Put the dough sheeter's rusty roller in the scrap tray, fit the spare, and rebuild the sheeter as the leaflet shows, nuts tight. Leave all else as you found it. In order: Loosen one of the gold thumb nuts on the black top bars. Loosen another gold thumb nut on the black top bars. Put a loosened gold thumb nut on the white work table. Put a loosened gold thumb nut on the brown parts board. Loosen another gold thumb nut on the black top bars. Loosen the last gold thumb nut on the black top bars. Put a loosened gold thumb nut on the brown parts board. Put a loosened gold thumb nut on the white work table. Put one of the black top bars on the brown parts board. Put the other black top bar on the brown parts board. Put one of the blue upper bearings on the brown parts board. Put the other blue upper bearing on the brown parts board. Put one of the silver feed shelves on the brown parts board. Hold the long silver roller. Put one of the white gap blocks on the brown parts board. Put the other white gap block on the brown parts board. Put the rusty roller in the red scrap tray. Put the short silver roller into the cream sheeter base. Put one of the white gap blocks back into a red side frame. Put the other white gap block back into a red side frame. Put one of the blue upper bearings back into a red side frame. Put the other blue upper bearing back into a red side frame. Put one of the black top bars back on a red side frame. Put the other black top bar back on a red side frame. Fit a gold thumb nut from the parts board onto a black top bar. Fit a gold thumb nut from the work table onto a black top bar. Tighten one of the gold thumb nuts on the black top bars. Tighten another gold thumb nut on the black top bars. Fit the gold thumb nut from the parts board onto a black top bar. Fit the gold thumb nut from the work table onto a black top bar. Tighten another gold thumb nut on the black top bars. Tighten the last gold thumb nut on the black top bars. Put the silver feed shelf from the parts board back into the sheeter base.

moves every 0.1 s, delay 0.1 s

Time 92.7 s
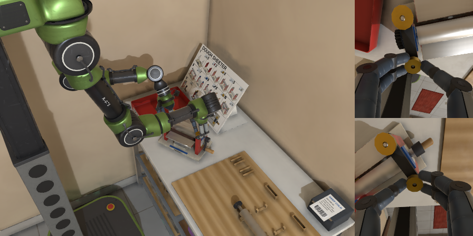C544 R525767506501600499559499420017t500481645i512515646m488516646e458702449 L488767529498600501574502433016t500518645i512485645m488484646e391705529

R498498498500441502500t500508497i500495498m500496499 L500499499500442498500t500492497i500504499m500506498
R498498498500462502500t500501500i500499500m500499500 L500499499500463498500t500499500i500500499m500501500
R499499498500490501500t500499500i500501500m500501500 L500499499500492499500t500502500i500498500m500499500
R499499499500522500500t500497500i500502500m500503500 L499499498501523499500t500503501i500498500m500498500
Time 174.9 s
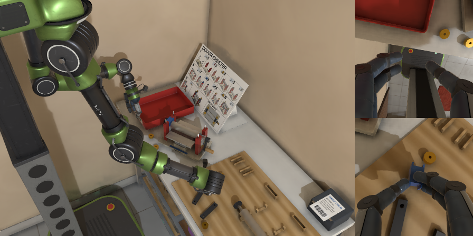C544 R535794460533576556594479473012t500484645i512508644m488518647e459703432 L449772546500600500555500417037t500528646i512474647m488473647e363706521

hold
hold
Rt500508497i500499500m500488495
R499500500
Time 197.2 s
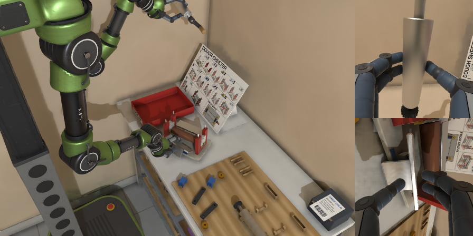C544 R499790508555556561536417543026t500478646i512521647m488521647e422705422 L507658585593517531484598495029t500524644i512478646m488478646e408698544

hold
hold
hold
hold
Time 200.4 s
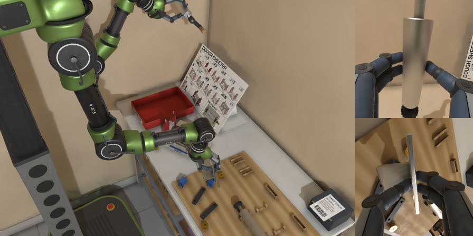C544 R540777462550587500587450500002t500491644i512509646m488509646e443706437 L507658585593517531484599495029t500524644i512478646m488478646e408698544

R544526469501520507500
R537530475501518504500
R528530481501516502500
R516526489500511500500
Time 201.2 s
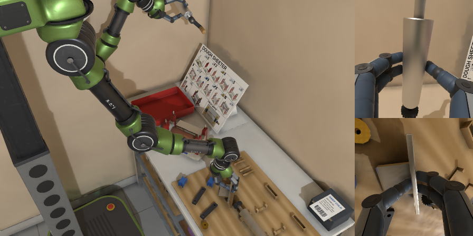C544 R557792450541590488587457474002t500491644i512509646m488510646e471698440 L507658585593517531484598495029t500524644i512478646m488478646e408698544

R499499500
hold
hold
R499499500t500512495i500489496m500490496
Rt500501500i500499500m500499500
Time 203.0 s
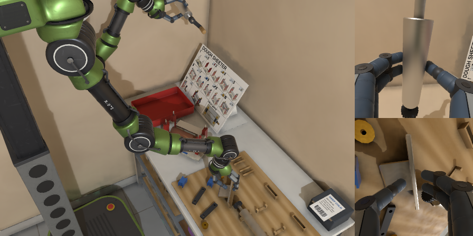C544 R555789451541591488587457474024t500479646i512520647m488520647e467700440 L507658585593517531484598495029t500524644i512478646m488478646e408698544

R480467548504502512500t500499500
R480470557504504513500t500499500i500501500m500502500
R481471562504505513500 L499499500
R481472564505506513500t500498500i500502500
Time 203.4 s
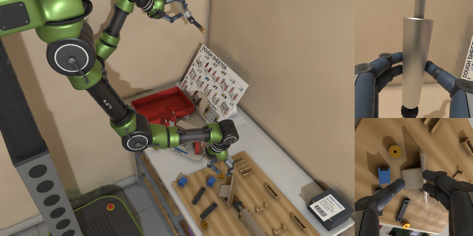C544 R549778464530595491590469471027t500477646i512521647m488521647e466700443 L507658585593517531484599495029t500524644i512478646m488478646e408698544

R480472564505507513500m500501500
R479472564505509512500m500502500
R477473564505510512500
R475475563506510511500t500499500i500502500m500502500
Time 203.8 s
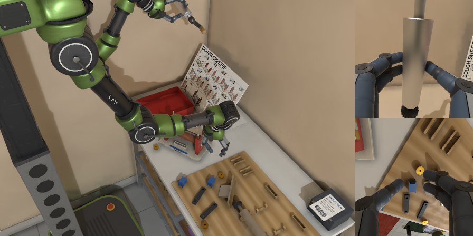C544 R542770485516599493591483463030t500476646i512523647m488523647e470698449 L507658585593517531484599495029t500524644i512478646m488478646e408698544

R473478561506510510500
R473486555505509509500t500498500m500502500
R475497545504509507500m500501500
R481511532503507505500
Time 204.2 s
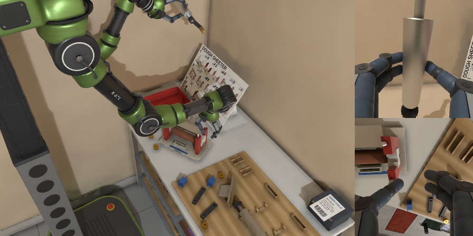C544 R534763505504600497588495452033t500475646i512525647m488525647e472695456 L507658585593517531484599495029t500524644i512478646m488478646e408698544

R488524518
R494527507
R497519501
hold
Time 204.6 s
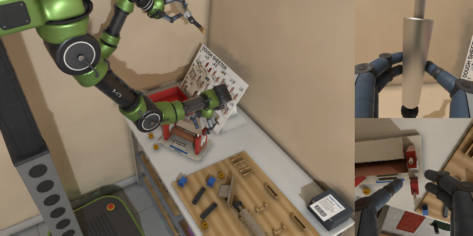C544 R529768513500600499585500447035t500474646i512525647m488525647e472694459 L507658585593517531484599495029t500524644i512478646m488478646e408698544

hold
R499500499
hold
R499501499
R499510499
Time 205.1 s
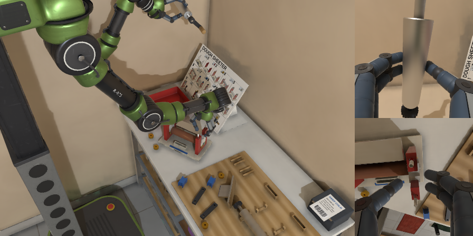C544 R529771513500600500585500447035t500474646i512525647m488525647e473694459 L507658585593517531484599495029t500524644i512478646m488478646e408698544

R499521499
R499529500
R499530500 Lt500471487m500525489
R498522499
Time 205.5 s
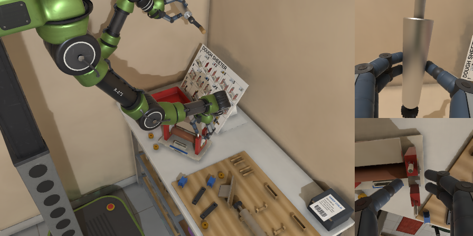C544 R529776513500600500585500447035t500474646i512525647m488525647e475693460 L507658585593517531484599495029t500524644i512478646m488478646e408698544

hold
hold
hold
R499499499
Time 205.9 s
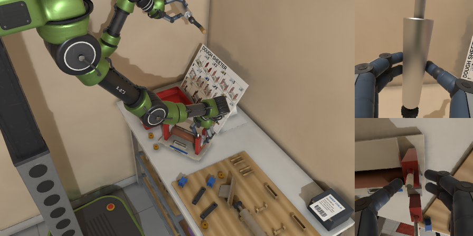C544 R529782513500600500585500447035t500473646i512525647m488525647e477691461 L507658585593517531484599495029t500524644i512478646m488478646e408698544

Rt500509500i500494500m500491500
Rt500511500m500489500
Rt500506500i500494500m500494500
Rt500505500i500494500m500495500
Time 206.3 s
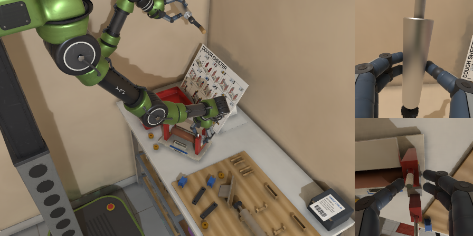C544 R529782513500600500585500447024t500480646i512521647m488519647e477691461 L507658585593517531484599495029t500524644i512478646m488478646e408698544

Rt500503499i500498499m500497499
Rt500509497i500495498m500493498
Rt500514494i500491496m500489496
Rt500517493i500488496m500487495
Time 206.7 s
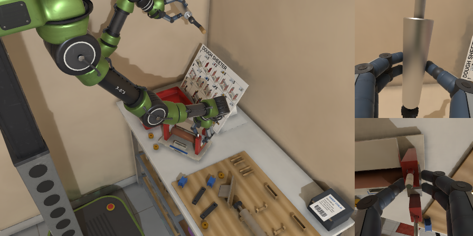C544 R529782513500600500585500447019t500482646i512518647m488518647e477691461 L507658585593517531484599495029t500524644i512478646m488478646e408698544

R499490500i500489496
R499475500m500486495
R499458499
R499443499i500489496
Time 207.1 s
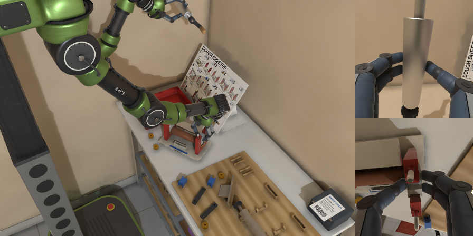C544 R529778513500600500585500447018t500483645i512518646m488517647e476692461 L507658585593517531484599495029t500524644i512478646m488478646e408698544

R499436499500501499500
R500435498500502499500
R503451490500503499500
R509477477
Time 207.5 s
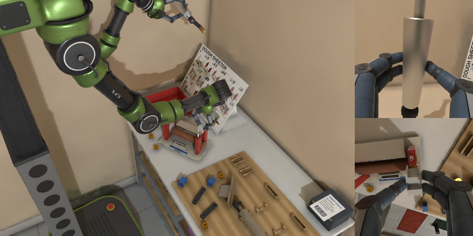C544 R530759513501600500584499446018t500483645i512518646m488517647e471695458 L507658585593517531484599495029t500524644i512478646m488478646e408698544

R512507465499502500500
R512532457
R511546453
R509553452500499500500
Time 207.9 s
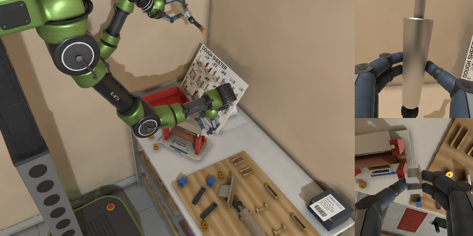C544 R534761502501600500583499444018t500483645i512518646m488517647e470696454 L507658585593517531484599495029t500524644i512478646m488478646e408698544

R508555453
R507556453500498500500
R505554458500498500500
R503549465500497500500
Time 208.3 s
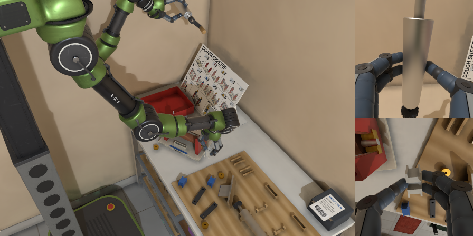C544 R537779487500600500584500445018t500483645i512518646m488517647e473696450 L507658585593517531484599495029t500524644i512478646m488478646e408698544

R501541476500497500500
R500531486
R499520493
hold
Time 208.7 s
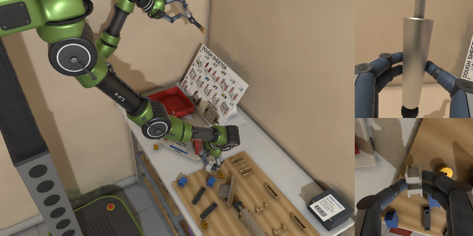C544 R538793480500600500585500448018t500483645i512518646m488517647e481692449 L507658585593517531484598495029t500524644i512478646m488478646e408698544

hold
hold
hold
hold
hold
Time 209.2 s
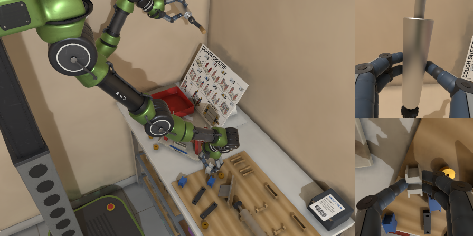C544 R538795480500600500585500448018t500483645i512518646m488517647e483691449 L507658585593517531484599495029t500524644i512478646m488478646e408698544

hold
hold
R498498500
hold
R498498500
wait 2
Rt500508497i500494498m500493497
R499498500500499500500t500501500i500499500m500499500
Rt500498500i500501500m500501500
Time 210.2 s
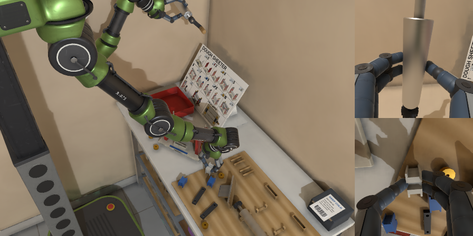C544 R538794480500600500585500448018t500483645i512518646m488518647e483691449 L507658585593517531484599495029t500524644i512478646m488478646e408698544

R499497499t500497500i500503500m500503500
R498488499t500497500i500504500m500504500
R497477500t500492500i500508500m500508500
R492463504500500499500t500493500i500505500m500506500
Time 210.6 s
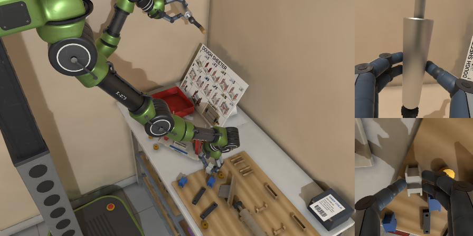C544 R538794480500600500586500449024t500480646i512521647m488520647e483691449 L507658585593517531484599495029t500524644i512478646m488478646e408698544

R485454510499501498500
R474451519
R466452527499502498500m500500499
R459457535
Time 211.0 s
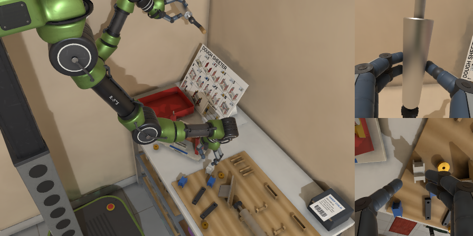C544 R535781482502600500585498448036t500473646i512526647m488526647e470698447 L507658585593517531484599495029t500524644i512478646m488478646e408698544

R456462541499501499500
R454467546
R454471549t500501500
R455475552
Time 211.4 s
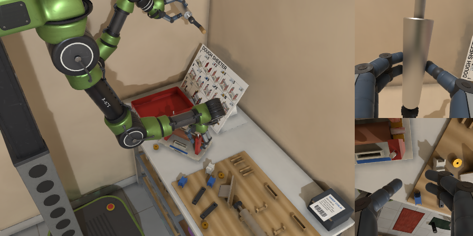C544 R522768495504600498585496447036t500473646i512526647m488526646e458702447 L507658585593517531484599495029t500524644i512478646m488478646e408698544

R455479554501501501500
R457483556
R457487557
R460491558501500501500
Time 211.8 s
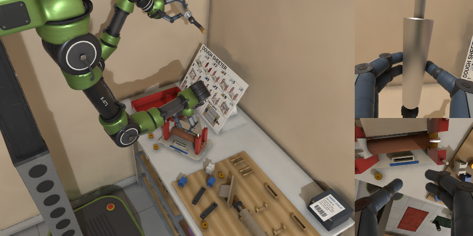C544 R508761512503600498584496447035t500473646i512526647m488526646e453703450 L507658585593517531484599495029t500524644i512478646m488478646e408698544

R462496557502500502500
R468506549502499502500
R475517538502499503500
R485528523
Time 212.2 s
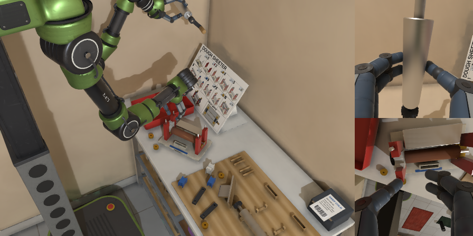C544 R495760530502600499584498447035t500474646i512526647m488526646e452702456 L507658585593517531484599495029t500524644i512478646m488478646e408698544

R493533510
R497526503
hold
R499505499
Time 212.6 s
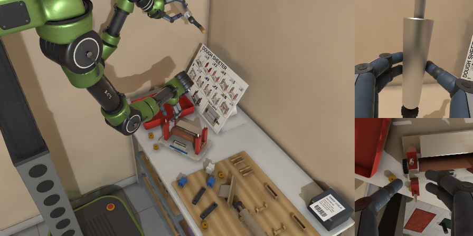C544 R492769536500600499585500447035t500474646i512526647m488526646e453701460 L507658585593517531484599494029t500524644i512478646m488478646e408698544

hold
hold
hold
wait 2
R500500498
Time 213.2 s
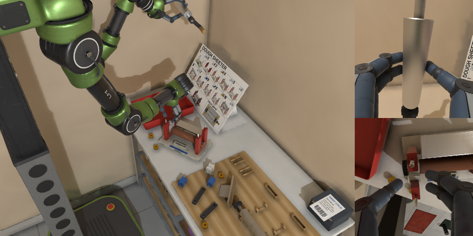C544 R492770536500600500585500447035t500474646i512526647m488526646e453701460 L507658585593517531484599495029t500524644i512478646m488478646e408698544

hold
hold
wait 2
R499510499
R499522499
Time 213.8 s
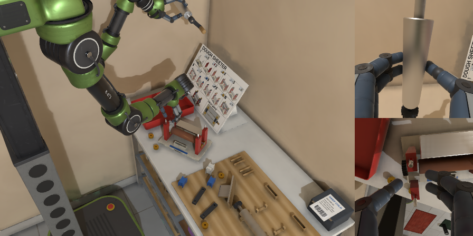C544 R492771536500600500585500447035t500474646i512526647m488526646e454701460 L507658585593517531484599495029t500524644i512478646m488478646e408698544

R499530499
R499530499
R499522499
R499512499
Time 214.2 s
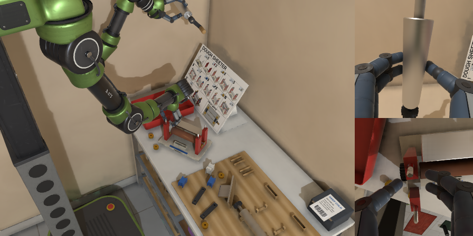C544 R492779536500600500585500447035t500474646i512526647m488526646e455700462 L507658585593517531484599495029t500524644i512478646m488478646e408698544

hold
hold
hold
Rt500505500i500496500m500496500
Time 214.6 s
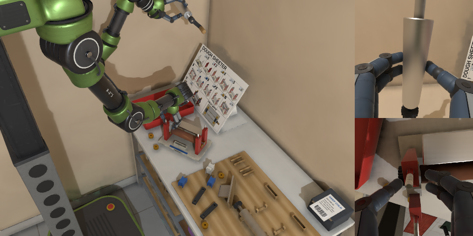C544 R492782536500600500585500447035t500474646i512526647m488526646e455699462 L507658585593517531484599495029t500524644i512478646m488478646e408698544

Rt500511500i500488500m500489500
Rt500508500i500492500m500492500
Rt500505499i500496499m500497500
Rt500509496i500493497m500494498
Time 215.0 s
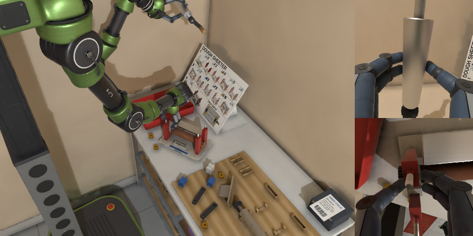C544 R492782536500600500585500447021t500481646i512519647m488519647e455699462 L507658585593517531484599495029t500524644i512478646m488478646e408698544

Rt500514494i500489496m500490497
R499497499t500514494i500489496m500489496
R500484499i500488496
R500469499
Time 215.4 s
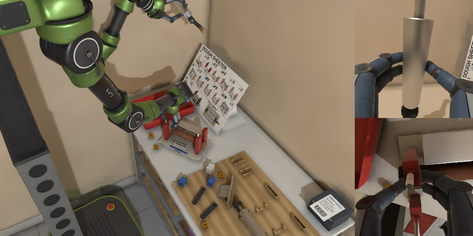C544 R492782536500600500585500447018t500483645i512518646m488518646e455699462 L507658585593517531484599495029t500524644i512478646m488478646e408698544

R500453499
R500443499501500500500
R502439497501500501500
R506443492502501502500
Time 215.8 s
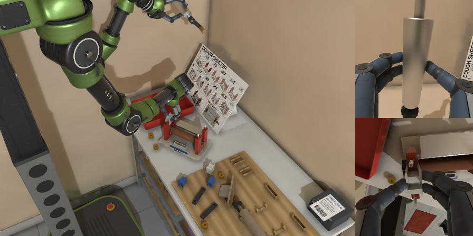C544 R492767536500600500585500447018t500483644i512518646m488518646e453701460 L507658585593517531484599495029t500524644i512478646m488478646e408698544

R514457480502501503500
R521473467
R526491454
R528505446500500501500
